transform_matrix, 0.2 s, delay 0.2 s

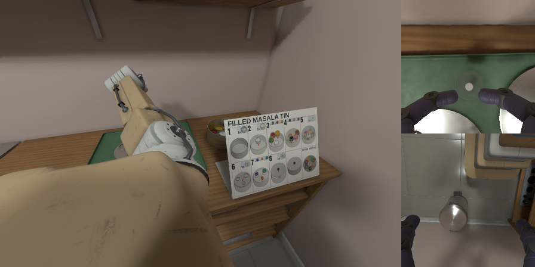R 273 -212 125, 0 0 -100, 0 100 0, 126, tips 0 -74 146, 0 74 147. L -112 861 64, -1 28 -96, 100 4 0, 24, tips 0 20 130, 0 -20 130. Base. Head 75 35. Camera 44 87 501, 22 78 -58, 96 -27 0
right matrix: -1.000 0.001 -0.002 0.273 0.001 1.000 0.001 -0.212 0.002 0.001 -1.000 0.125; gripper: 0.126; thumb: 0.000 -0.074 0.146; index: 0.000 0.074 0.147
left matrix: -0.034 0.999 -0.010 -0.112 0.960 0.036 0.276 0.861 0.277 0.000 -0.961 0.064; gripper: 0.024; thumb: 0.000 0.020 0.130; index: 0.000 -0.020 0.130
base: 0.000 0.000 0.000
head: 1.301 0.618

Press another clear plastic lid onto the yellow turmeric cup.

left matrix: -0.034 0.999 -0.011 -0.112 0.960 0.035 0.278 0.862 0.278 -0.001 -0.961 0.016; gripper: 0.022; thumb: 0.000 0.018 0.130; index: 0.000 -0.018 0.130
head: 1.299 0.619
